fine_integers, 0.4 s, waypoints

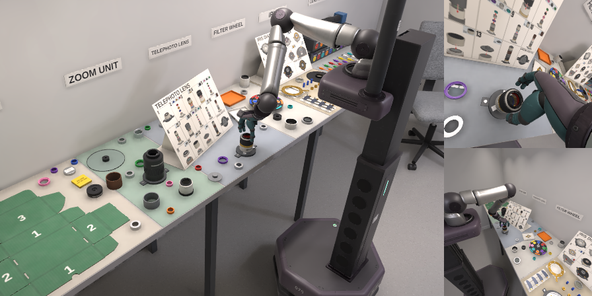R 397 241 90, -1 -1 -100, 93 -36 0, 71, tips 15 4 124, 24 90 125, 6 90 125, -10 41 60, -22 40 54. Base. Camera -527 1434 1056, 55 -61 -57, -73 -68 3
39702,24138,8986,25889,17695,-225,7108,1466,369,12426,2400,8959,12524,593,8994,12524,-969,4102,5976,-2171,3983,5394,0,0,0

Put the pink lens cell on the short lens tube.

39672,24094,12384,25873,17713,-246,7038,1475,334,12408,2396,8963,12498,592,8952,12518,-965,3991,6613,-2152,3955,5931,1,6,2
